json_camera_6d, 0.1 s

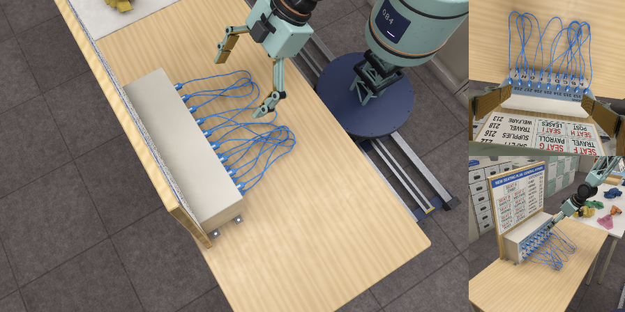R 7 -175 928, -45 55 71, 51 81 -30, 176. Camera 1093, -2 -33 -94
{"arm": {"position": [0.007, -0.175, 0.928], "rotation": [0.734, -0.225, 0.641, 0.510, 0.806, -0.302], "gripper": 0.176}}

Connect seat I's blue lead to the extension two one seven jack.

{"done": true}
